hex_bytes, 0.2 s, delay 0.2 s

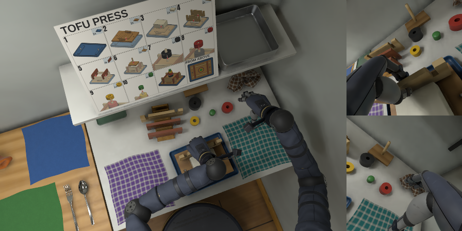R 303 1005 328, 0 100 0, -33 0 94, 96, tips 15 -12 123, 21 106 124, 4 106 125, -13 107 122, -28 104 102. L 118 1093 193, 1 100 0, 43 0 -90, 7, tips 15 -34 124, 25 -56 126, 6 -57 125, -10 -43 56, -22 -42 51. Base. Camera 1180, 1 96 30, 100 -1 0

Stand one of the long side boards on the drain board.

80080080080080080000080080080080080080080080080080080080080080080080080080A800800800FFF800800800800800800800800800800800800800800800800800800
